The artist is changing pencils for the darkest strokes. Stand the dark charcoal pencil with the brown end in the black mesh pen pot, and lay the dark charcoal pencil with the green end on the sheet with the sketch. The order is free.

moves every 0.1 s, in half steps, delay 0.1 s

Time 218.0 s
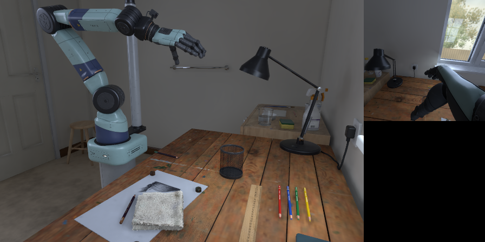C514 R507496466554577532576471442096t515488623i521606624m504606625r487607622l472604602e372458507

hold
Rm500498500
Ri498500500m500481499r500489501l500498501
Ri496500500m500456485r500458494l502476507
Ri495500500m502445462r502437467l506446496
Rm502460457r503450448l507440468
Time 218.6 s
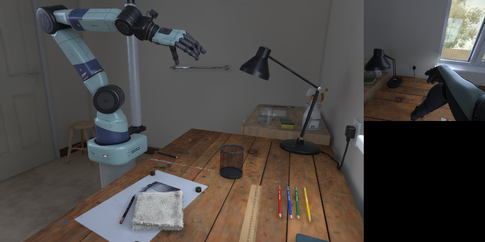C514 R507496466554578532576471442085t515488623i518605624m504571617r487576620l473588608e372458507

Ri498500500m502483470l505463455
Rr501497480l501490465
Rm500499494l500500486
Rt500501500i500499500m500500495r500501495l500501494
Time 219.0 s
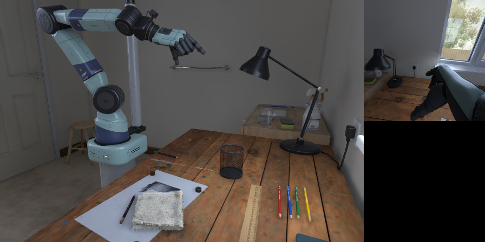C514 R507496466554578532576471442071t515488623i515605624m506543579r490539570l478538564e372458507

R495508493500502500500t500512501i500489501
R485522480498504499500t500515501i500487501
R471544460495516496500t500507501i500492501
R456564440491530492500t500502500
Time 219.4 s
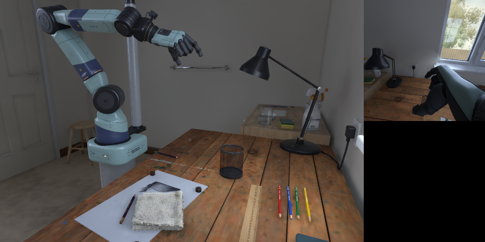C514 R506497464555578531576470442053t515500624i515594625m506543574r490540566l479539560e372458507

R447578430486546491500t500502500i500498500
R445582425483558489500
R445580428481566492500
R449576434481570492500
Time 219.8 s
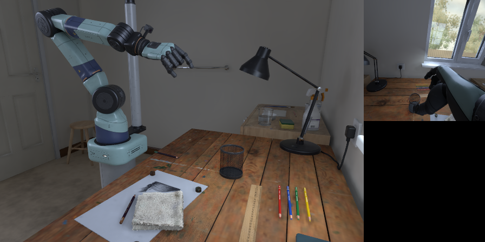C514 R499508454564576514560463429050t515502624i516591625m506543574r490540566l479539560e368460511

R450570438481572495500
R455568442481574497500
R457564443484574500500
R459566443487574503500
